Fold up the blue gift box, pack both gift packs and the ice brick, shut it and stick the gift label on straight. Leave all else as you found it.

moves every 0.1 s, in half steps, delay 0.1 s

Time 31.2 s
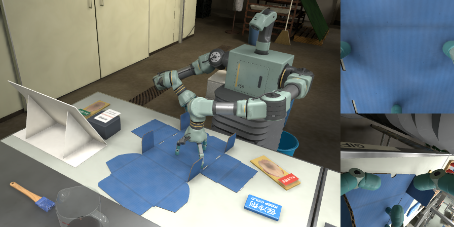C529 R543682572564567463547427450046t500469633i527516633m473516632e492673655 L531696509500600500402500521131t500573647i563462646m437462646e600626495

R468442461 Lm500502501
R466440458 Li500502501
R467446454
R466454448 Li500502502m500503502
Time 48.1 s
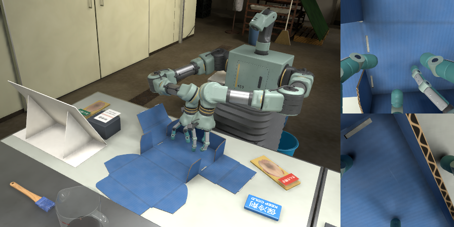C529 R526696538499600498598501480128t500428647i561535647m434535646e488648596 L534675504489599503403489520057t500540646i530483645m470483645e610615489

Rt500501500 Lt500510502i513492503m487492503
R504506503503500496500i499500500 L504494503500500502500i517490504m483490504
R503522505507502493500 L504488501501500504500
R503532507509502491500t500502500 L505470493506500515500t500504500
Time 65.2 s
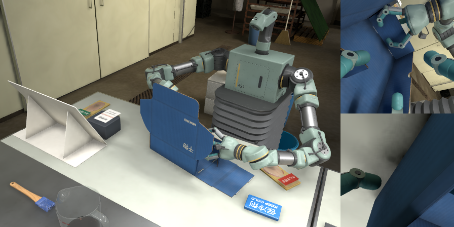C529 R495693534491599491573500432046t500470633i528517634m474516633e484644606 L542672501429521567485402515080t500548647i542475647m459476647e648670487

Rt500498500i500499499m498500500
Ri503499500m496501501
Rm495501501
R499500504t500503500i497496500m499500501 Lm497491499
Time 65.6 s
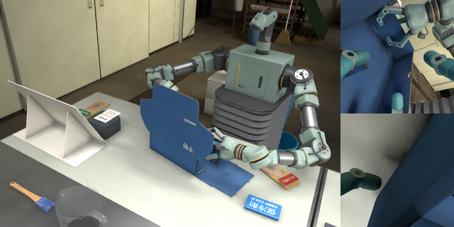C529 R495693533490599490573500432045t500469633i526517632m474516632e484645607 L542672501429521567485402515080t500548647i542475647m459476647e648670487

R499504504i497496500m499500500 Li507488499
R500508502
R500512502t500505500i497496500 Lm496490499
R500512502t500505500i497495500 Li506488499
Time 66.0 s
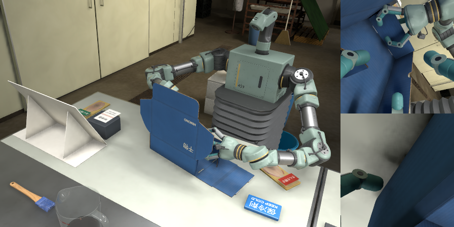C529 R495694534490599490573500432043t500472633i524517633m473516632e484645607 L542672501429521567485402515080t500548647i542475647m459477647e648670487

Rt500504500i497495500
Rt500503500i497495500
Ri497495500
Rt500502500i497495500 Lm495490499
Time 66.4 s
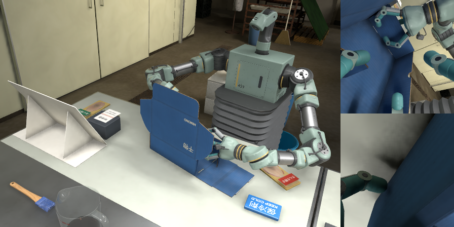C529 R495695534490599490573500432038t500478633i522516633m472516632e484646607 L542672501429521567485402515080t500548647i542476647m459477647e648670487

Rt500502500i496495499
Rt500502500i496494499 Li506489499
Rt500502500i496494499 Lm495489498
Rt500502500i496494499
Rt500502500i496494499 Li506489499
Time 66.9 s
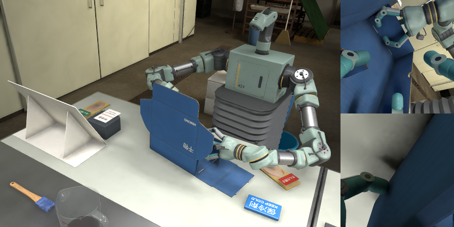C529 R495695534490599490573500432035t500480633i520515634m472516632e484646607 L542672501429521567485402515080t500548647i542476647m459476646e648670487

Rt500502500i495494499 Lm495489499
Rt500497500 Li506489499
Ri495493498
Ri495493498
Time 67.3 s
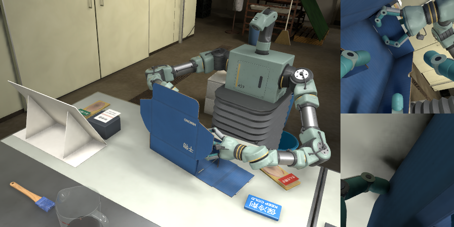C529 R495695534490599490573500432034t500480633i518515635m472516632e484646607 L542672501429521568485402515080t500548647i542476646m459476646e648670487

Ri495493498
Rt500499500i495493498
Ri494493498
Rt500499500i494493498
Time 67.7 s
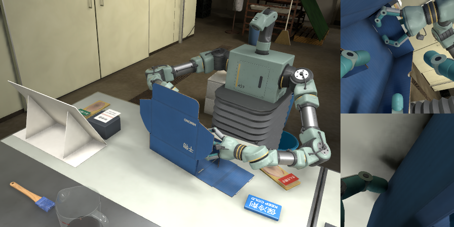C529 R495695534490599490573500432033t500478633i516513635m472516632e484646607 L542672501429521567485402515081t500548647i542476646m458476646e648670487

Ri494492498 Li505489500m496489500
Ri494492497
Ri494492497 Li505490500
Ri494492497 Lm498490499
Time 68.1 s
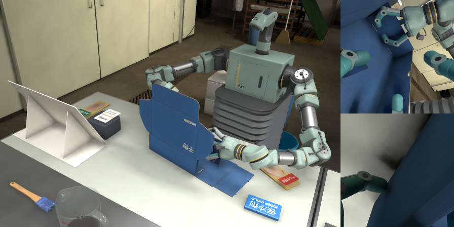C529 R495695534490599490573500432032t500477633i513512636m472516632e484646607 L542672501429521567485402515082t500548647i542475646m456475647e648670487

Ri494492497 Li504490500
Ri493492497 L498520502500498502500m499491499
Rt500504498i492491493m506496498 Lm499491499
Rt500509495i486487486m513492494 Li503490500m500491499
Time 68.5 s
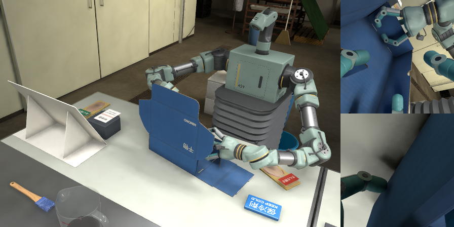C529 R495695534490599490573500432030t500477633i510511636m473516632e484646607 L542672501429521567484402514082t500548647i543476647m456475647e648670487

Rt500514492i481484479m519489489
Rt500511493 Li502490500m501491499
Rt500513493i487485487m509494495
Rt500513493i490486490m506495498
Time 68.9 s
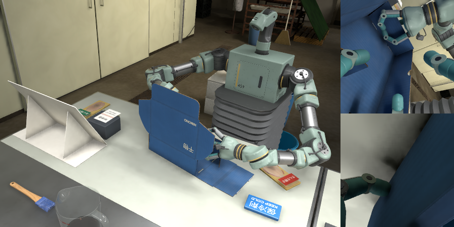C529 R495695534490599490573501432011t500483630i501508629m487508625e484646607 L542672501429521567484402515082t500548647i543476647m457476647e648670487

Rt500514493i489485490m507494497 Li501490500m501490499
Rt500515491i488484488m508493495
Rm509494494 Lm501490499
Li500490500
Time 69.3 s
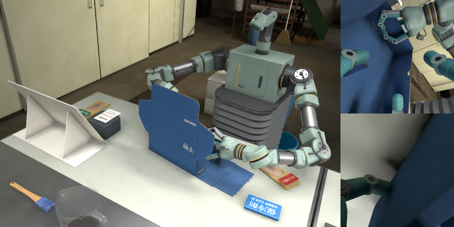C529 R495695534490599490573501432007t500485631i501506631m487507628e484646607 L542672502429521567484402515082t500548647i543476647m458476646e648670487

Lm501490499
L498508502
L497492504i499490500m502490500
L497472504
L497450504500498502500
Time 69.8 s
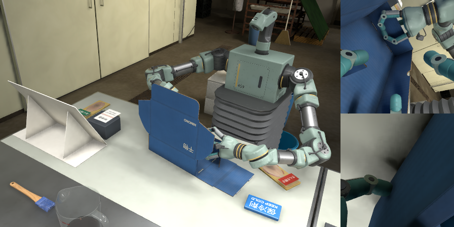C529 R494695534490599490573500432007t500485631i501506632m487507628e484646607 L541672502429522567484402515084t500548647i543473647m459471646e648670487

L500442524500492484500i498495500m499502500
Rt500515489i489485488 L504446553498482461500i500506500m499507500
L504460578495474444500i500509500m499508500
L502466589493468440500i500508500
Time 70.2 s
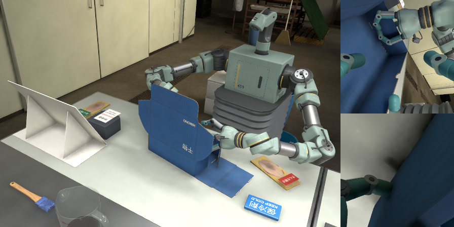C529 R494695534490599490573500432007t500485631i500506632m487507628e484646607 L541664506429531563471405514084t500548647i542470647m459472646e650665485

L498474591493462438500
L489482593493456440500e442410481
L483492595493452442500m500501500
Ri490484489m510495493 L475500595492448446500
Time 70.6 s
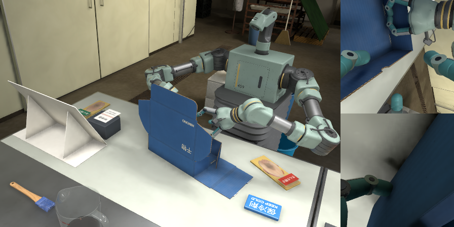C529 R495695534490599490573500432007t500485631i500506632m487507628e484646607 L540661521433559545438422508081t500548647i542475647m458475646e647650480

L469508592490444450500
L465512592487440453500
L461516593484436459500
L457518594482434463500
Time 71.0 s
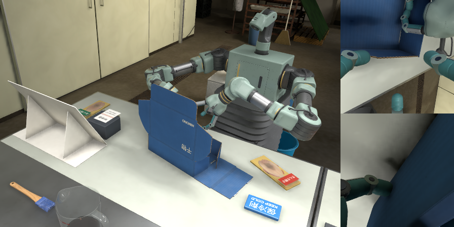C529 R495695534490599490573500432007t500485632i500506632m487507628e484646607 L535664536443579521418444489081t500548647i542475647m458476646e626635482

L453524596481434469500
Rt500515487i491484489 L451528594478432472500
L444540584479438479500
L440554572480448485500
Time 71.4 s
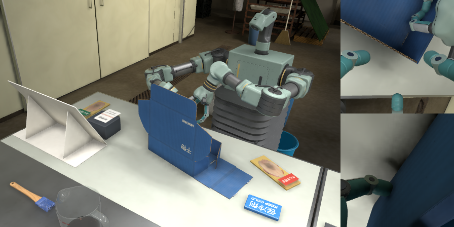C529 R494695534491599490573500432007t500485632i500506632m487507628e484646607 L527669551457590491418457462081t500548647i542476647m458476646e598621497

L450550549485466492500
Ri492483489
hold
L502500500
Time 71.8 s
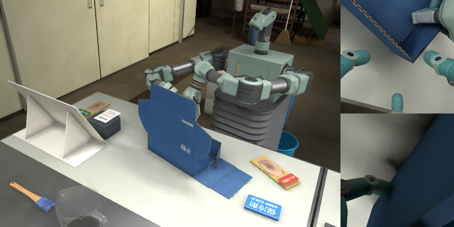C529 R494695534491599490573500432007t500485631i500506632m487507628e484646607 L520676558465591476424458450081t500548647i542476647m458476646e581618515

Ri493483490
L502498502
Rt500514488i496484493m508496494 L502502500
Rt500512490i498486495m505498496 L501512494502504500500
Rt500510492i499488496m503499498 L502522488502508500500
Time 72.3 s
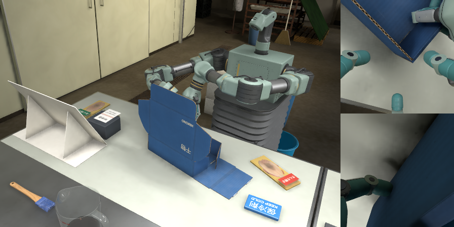C529 R494695534491599490573500432007t500485631i500506632m487507628e484646607 L519676558465590476424457450081t500548647i542476647m458476646e581619515

Rt500508493i500489497m501500499 L502526488
Rt500507494i500490497m500501499 L503528494
Rt500505498i495492494m500501500 L502526498
Ri496492494m500501500 L504530501
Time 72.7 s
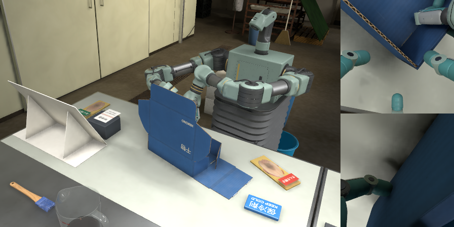C529 R494695534491599490573500432008t500485631i500506632m486507629e484646607 L519680557463591478423458453081t500548646i542476647m458476646e582622513

Rt500505498m500501500 L502536500
Ri497492495 L500540498t500497501
Rt500504497m500501500 Lt500495501
Lt500493502
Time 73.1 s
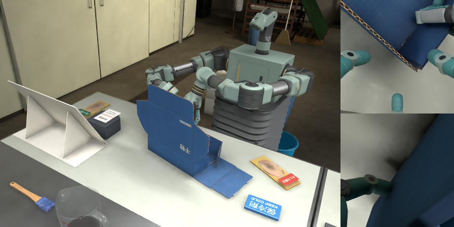C529 R494695534490599490573500432009t500485632i500506632m486508629e484646607 L520682557460589477425454453084t500553645i542476647m458476646e582624513

Rm499500501 Lt500491502
L501530494t500489502
Rt500504498 Lt500488502
Lt500487502
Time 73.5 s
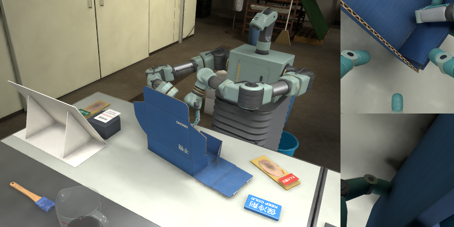C529 R494695534490599490573500432009t500484632i500506632m485508629e484646607 L519682558458588476425452454085t500554646i542476647m458476646e582624513

Lt500486501
Lt500485501
L501532494t500484501
L501538494t500483501
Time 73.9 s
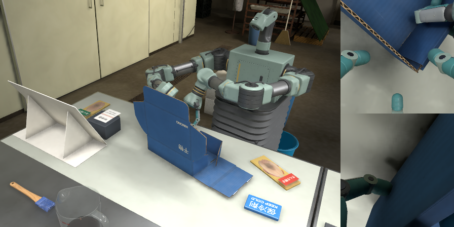C529 R494695534490599490573500432010t500484632i500506632m485508630e484646607 L519682557458587476426451454084t500553646i542476647m458476646e582624513

L501542496t500483500
Lt500482500
L503542494t500481500
L503542494t500480500
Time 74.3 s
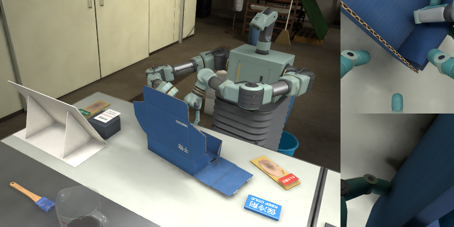C529 R494695534490599490573500432010t500484632i500505632m485508630e484646607 L519683558456587475426450454084t500553647i542476647m458476646e582624513

Lt500479500
hold
Lt500478499
Lt500477499
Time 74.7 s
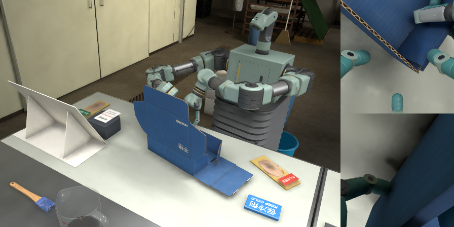C529 R494695534490599490573500432010t500484632i500505632m485508630e484646607 L519683558456586475427450455084t500552647i542476647m458476646e582624513

Lt500480500i503499500m497498500
L505524495t500490502i510494500m490494500
L507500493t500499503i517490500m483490500
L505478491t500507504i518490500m482490500
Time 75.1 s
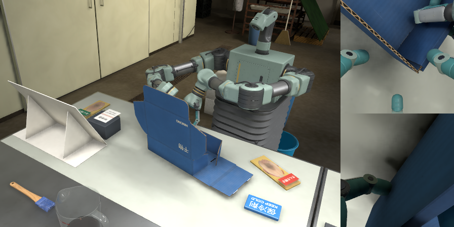C529 R494695534490599490573500432010t500484632i500505632m485508630e484646607 L519683557456587475426450455089t500553647i545474647m455474647e582624513

L505456493t500510503m488493500
L517432495510492489500t500513500
L538408500511484496500t500513498
L570420491516468499500t500510497
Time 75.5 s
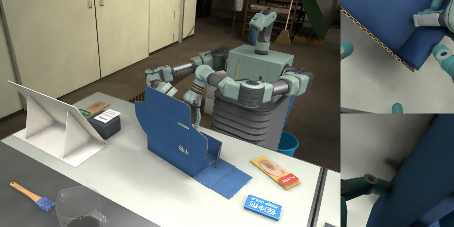C529 R494695534491599490573500432009t500484632i500506632m485508630e484646607 L520678556463590478424457452122t500563650i562464647m437464647e583620513

L596452479525452498500e547496447
L602484445531440499500t500502498e564530427
L585502410531432497500e580550413
L565508383531430497500e590552415
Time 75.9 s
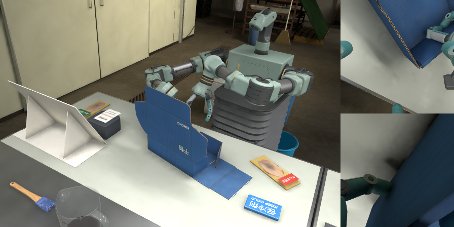C529 R494695534490599490573500432009t500484632i500505632m485508630e484646607 L533668553468593481437465431129t500573647i563464647m437464647e590616505

L551510370529428494500
L543508369527428494500
L539508370525428494500
L538508372523428494500
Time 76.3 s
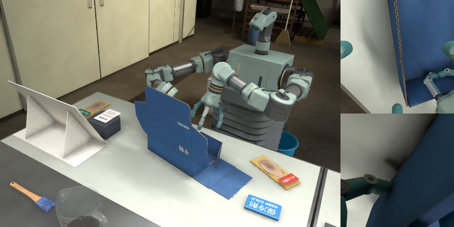C529 R494695534490599490573500432010t500484632i500505632m485508630e484646607 L543669532477596487471480406129t500573647i563464647m437464647e605624492

L540506375521428493500
L542506377520426491500
L541506381518426491500
L539504383516426490500
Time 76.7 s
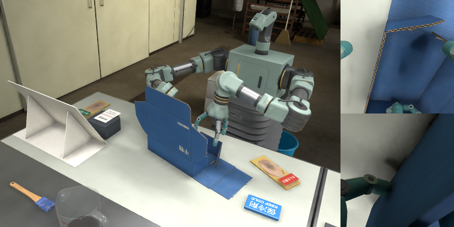C529 R494695534490599490573500432010t500484632i500505632m485508630e484646607 L549671511486599492512494401129t500573647i563464647m437464647e618628484

L538504385514426488500
L536508388512426488500
L535518394510428487500
L527548415508444489500
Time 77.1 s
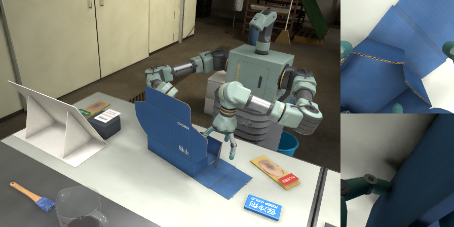C529 R494695534490599490573500432009t500484632i500505632m485508630e484646607 L556672491495600498553501415129t500573647i563464647m437464647e626629481

L519584442
L497584481
L473554518
L453520543
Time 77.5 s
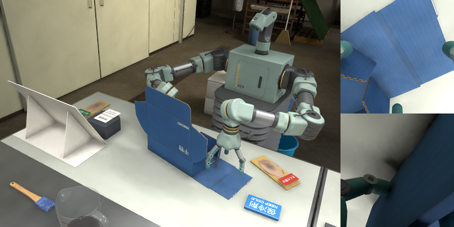C529 R494695534490599490573500432009t500484632i500505632m485508630e484646607 L559683480500600501572501431129t500573647i563464647m437464647e629635481

L443502556
L442498560
L442496560
L442496560i500498499e436510533
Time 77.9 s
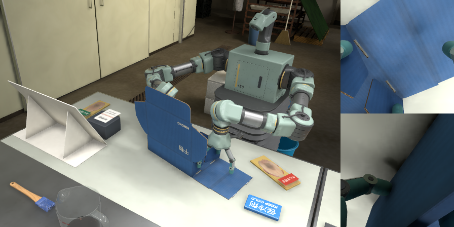C529 R494695534490599490573500432009t500484632i500505632m485508630e484646607 L550686487500600501572500431129t500573647i563465647m437464647e620637484

L443496556
L473496528
L516492486m499499499
L556490450
